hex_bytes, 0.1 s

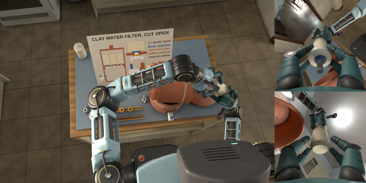R 344 812 283, -55 -79 27, 62 -61 -50, 52, tips 19 -34 131, 19 34 131, -19 34 131, -19 -34 131. L 295 760 284, 70 72 1, -50 49 -71, 31, tips 19 23 130, 19 -24 131, -19 -25 131, -19 24 131. Base. Camera 1941, 0 95 32, 100 0 0

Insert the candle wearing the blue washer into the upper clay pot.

800800800800800800A108008178008007EA8008007EA800800816800800800800800800800DA9800800800800800800800800800800800800800800800
